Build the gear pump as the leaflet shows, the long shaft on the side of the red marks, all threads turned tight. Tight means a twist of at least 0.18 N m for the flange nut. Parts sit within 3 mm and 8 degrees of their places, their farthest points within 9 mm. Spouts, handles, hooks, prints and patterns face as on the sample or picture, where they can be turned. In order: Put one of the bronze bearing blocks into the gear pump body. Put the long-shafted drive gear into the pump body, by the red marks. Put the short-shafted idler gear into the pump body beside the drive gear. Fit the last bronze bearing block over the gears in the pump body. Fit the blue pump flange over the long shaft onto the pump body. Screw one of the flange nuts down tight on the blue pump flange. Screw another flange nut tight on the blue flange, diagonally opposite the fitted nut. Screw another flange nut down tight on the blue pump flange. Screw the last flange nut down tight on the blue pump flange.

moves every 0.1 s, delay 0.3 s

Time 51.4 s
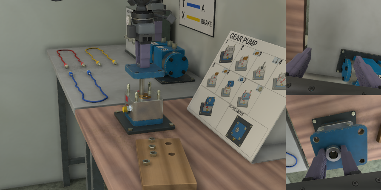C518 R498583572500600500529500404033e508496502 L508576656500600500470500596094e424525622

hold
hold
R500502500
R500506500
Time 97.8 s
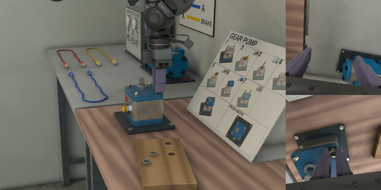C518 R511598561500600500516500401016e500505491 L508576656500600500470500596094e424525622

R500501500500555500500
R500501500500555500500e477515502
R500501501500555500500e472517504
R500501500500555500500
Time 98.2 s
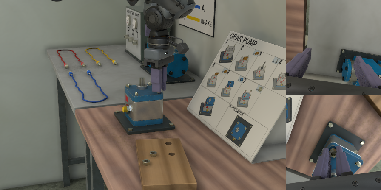C518 R511598561500600500437500422016e492511490 L508576656500600500470500596094e424525622

R500501500500556500500
R500501500500555500500
R500501500500555500500
R500501500500555500500
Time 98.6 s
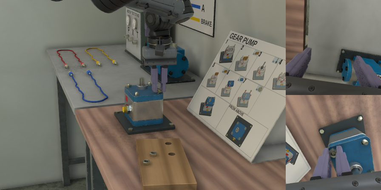C518 R511598561500600500400500494016e481518492 L508576656500600500470500596094e424525622

R500501500500555500500
R500501500500555500500
R500501500500555500500
R500501500500556500500
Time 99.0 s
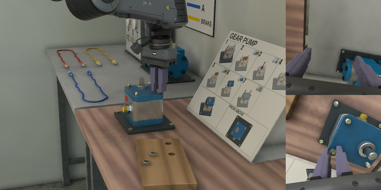C518 R511598561500600500429500570016e469523495 L508576656500600500470500596094e424525622

R500501500500556500500
R500501500500555500500
R500501500500555500500
R500501500500555500500
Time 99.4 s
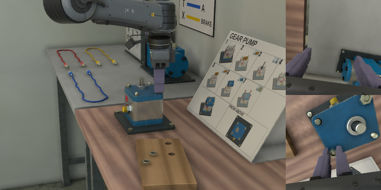C518 R511598561500600500505500600016e457526497 L508576656500600500470500596094e424525622

R500501500500555500500
R500501500500555500500
R500501500500555500500
R500501500500555500500
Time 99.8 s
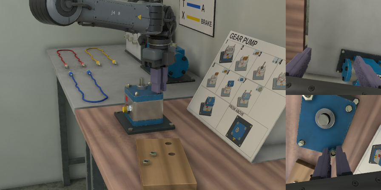C518 R511598561500600500578500563016e449527498 L508576656500600500470500596094e424525622

R500501500500555500500
R500501500500555500500
R500501500500551500510e496499517
R500501500500532500509
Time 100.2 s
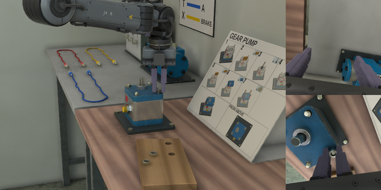C518 R511599561500600500599500485016e445527500 L508576656500600500470500596094e424525622

hold
R500501500500502500500
hold
hold
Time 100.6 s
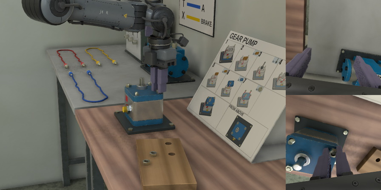C518 R511599561500600500567500425016e444527505 L508576656500600500470500596094e424525622

hold
hold
R500500500500477500500
R500500500500454500500
R500500499500446500500
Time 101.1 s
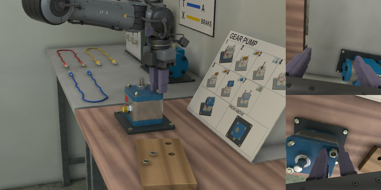C518 R511599561500600500565500424025e444527506 L508576656500600500470500596094e424525622

R500500500500446500500
R500500500501446500500
R500499501501446500500
R500500500500446500500
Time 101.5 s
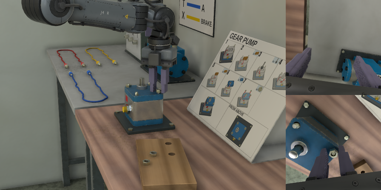C518 R511599561500600500596500471025e444527503 L508576656500600500470500596094e424525622

R501500500500446500500
R500500500500446501500
R499500500500446501500
R500500500500446500500e513499497
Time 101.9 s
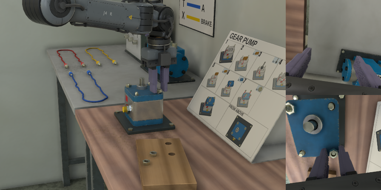C518 R511599561500600500586500551025e446527499 L508576656500600500470500596094e424525622

R500500500500446500500
R500500500500446500500
R500500501500446501500
R500500500500446501500e522496499
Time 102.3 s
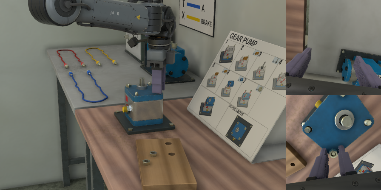C518 R511599561500600500519500598025e450527498 L508576656500600500470500596094e424525622

R501499500500447500500
R500500499500447500500
R499500500500446501500
R500500500500446501500
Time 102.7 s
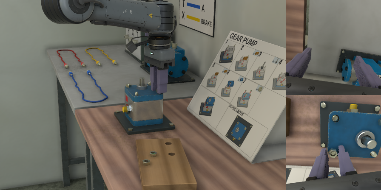C518 R511599561500600500439500580025e458526497 L508576656500600500470500596094e424525622

R501500501500446500500
R500500500500446500500
R500500500500446500500
R500500500500447500500
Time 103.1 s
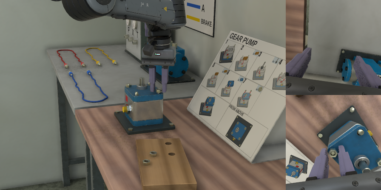C518 R511598561500600500400500508025e471522494 L508576656500600500470500596094e424525622

R500500500500446501500
R500500500500446501500
R501500500500446500500
R500500500500446500500
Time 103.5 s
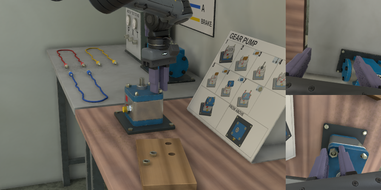C518 R511599561501600500427501432025e483516491 L508576656500600500470500596094e424525622

R500500500500446500500
R500499501500446500500
R499499501500446500500e514489501
R500500500500446500500
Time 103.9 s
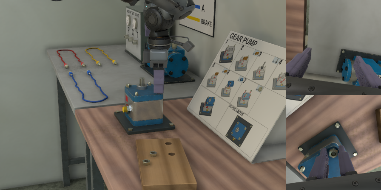C518 R511599561500600500502500400025e493510490 L508576656500600500470500596094e424525622

R500500500500446501500
R501500500500446501500
R500500500500446500500
R499500500500446500500
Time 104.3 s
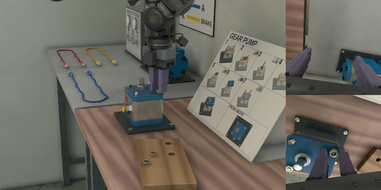C518 R511599561500600500575500434025e500505491 L508576656500600500470500596094e424525622

R500500500500446500500
R501499500501446500500
R500499500500445501500
R500500500500445500500
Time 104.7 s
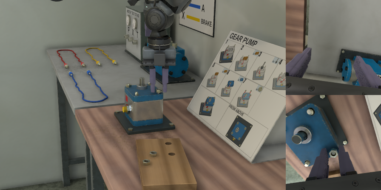C518 R511599561500600500599500512025e507498493 L508576656500600500470500596094e424525622

R500500501500450500500e514479514
R500500500500469500500
R501500500500489500500
R499500499
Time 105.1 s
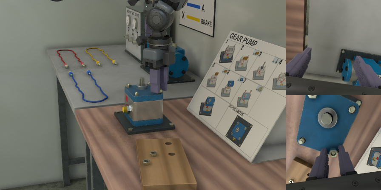C518 R511599561500600500558500582025e512491497 L508576656500600500470500596094e424525622

R499500500500501500475
hold
R500500500
hold
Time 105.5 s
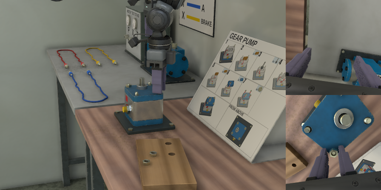C518 R511599560500600500532500595025e515487499 L508576656500600500470500596094e424525622

hold
hold
hold
hold
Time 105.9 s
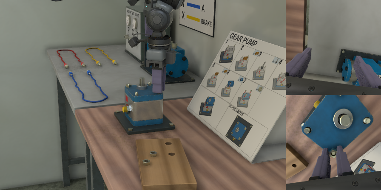C518 R511599561500600500533500594016e515487499 L508576656500600500470500596094e424525622

R500500500500523500500e502497503
R500500500500546500500
R500500500500554500500
R500500500500555500500
R500500500500554500500
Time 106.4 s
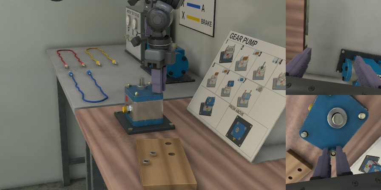C518 R511599561500600500555500584016e515486500 L508576656500600500470500596094e424525622

R500500500500554500500
R500500500500555500500
R500500500500554500500
R500500500500554500500
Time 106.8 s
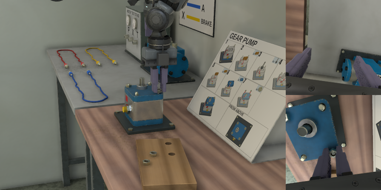C518 R511599561500600500599500515016e511492496 L508576656500600500470500596094e424525622

R500500500500554500500
R500500500500554500500
R500500500500555500500
R500500500500555500500
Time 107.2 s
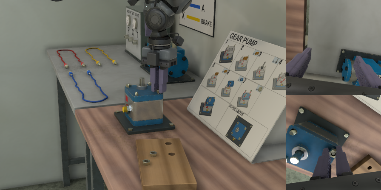C518 R511599561500600500578500437016e506499493 L508576656500600500470500596094e424525622

R500500500500554500500
R500500500500554500500
R500500500500554500500
R500500500500554500500
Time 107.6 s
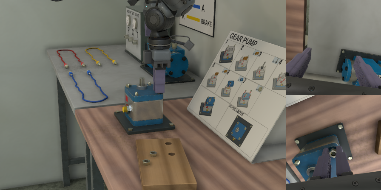C518 R511599561500600500505500400016e499505491 L508576656500600500470500596094e424525622

R500500500500554500500
R500500500500554500500
R500500501500555500500e472517504
R500500500500555500500
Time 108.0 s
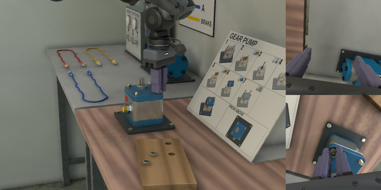C518 R511599561500600500429500430016e492511490 L508576656500600500470500596094e424525622

R500500500500554500500
R500500500500554500500
R500500501500554500500
R500500501500554500500
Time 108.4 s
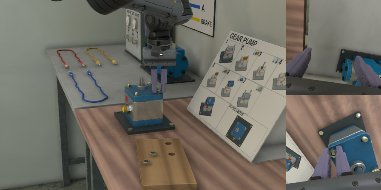C518 R511599561500600500400500506016e481518492 L508576656500600500470500596094e424525622

R500500500500554500500
R500500500500554500500
R500500500500554500500
R500500500500554500500
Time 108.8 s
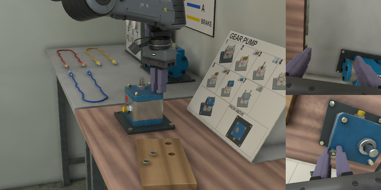C518 R511599561500600500437500578016e469523495 L508576656500600500470500596094e424525622

R500500500500554500500
R500500500500554500500
R500500500500554500500
R500500500501554500500
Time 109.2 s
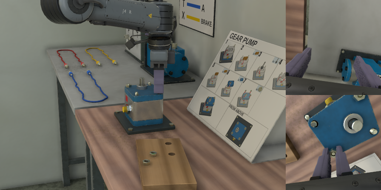C518 R511599561500600500516500599016e456526497 L508576656500600500470500596094e424525622

R500500500500554500500
R500500500500554500500
R500500500500554500500
R500500500500554500500
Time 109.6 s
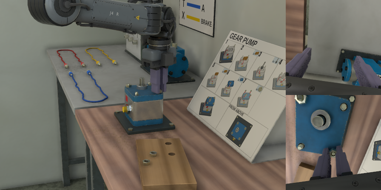C518 R511599561500600500584500554016e449527498 L508576656500600500470500596094e424525622

R500500500500554500500
R500500500500554500500
R500500500500550500510e497499515
R500500500500531500509
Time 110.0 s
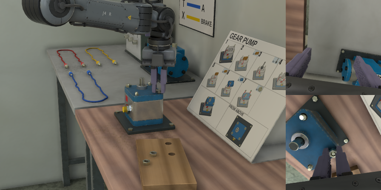C518 R511599561500600500596500474016e445527501 L508576656500600500470500596094e424525622

hold
R500500500500501500500
hold
hold
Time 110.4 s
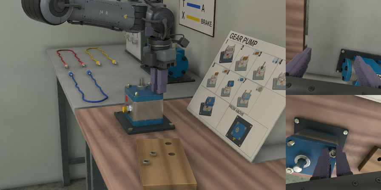C518 R511599561500600500565500424018e443527505 L508576656500600500470500596094e424525622

hold
hold
R500500501500476500500
R500500500500453500500
R501500499500446500500
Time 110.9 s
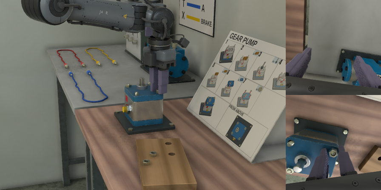C518 R511599560500600500565500424025e443527506 L508576656500600500470500596094e424525622

R500500500500446500500
R500499500500446500500
R500499500500446500500
R500500500501446500500
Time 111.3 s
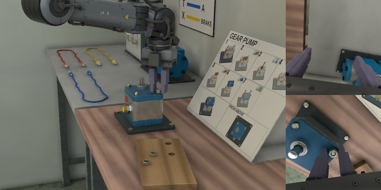C518 R511599561500600500596500471025e444527503 L508576656500600500470500596094e424525622

R500500500501446501500
R500500500500446501500
R500500500500446500500
R500500500500446500500e515499496
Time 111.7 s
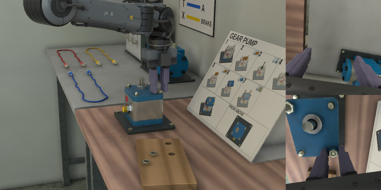C518 R511599561500600500586500551025e446527499 L508576656500600500470500596094e424525622

R500501500500446500500
R500500500500447500500
R499500501500446501500
R500500500500446501500
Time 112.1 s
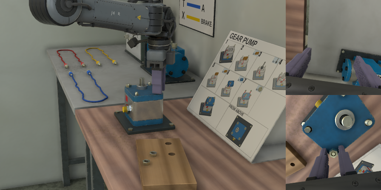C518 R511599561500600500519500598025e451527498 L508576656500600500470500596094e424525622

R501500501500446500500e526494497
R500500500500446500500
R500500500500446501500
R500500500500447501500
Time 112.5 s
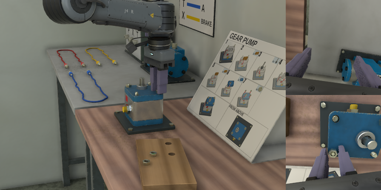C518 R511599561500600500440500580025e459526496 L508576656500600500470500596094e424525622

R500500500500447500500
R500500500500446500500
R500500500500446500500
R500500500500446500500
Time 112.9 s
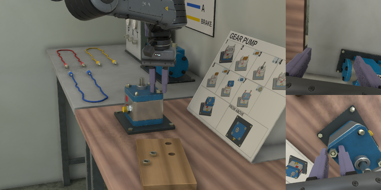C518 R511599561500600500400500509025e472522494 L508576656500600500470500596094e424525622

R500500500500446500500
R500500500500446501500
R500500500500446500500
R500500500500446500500
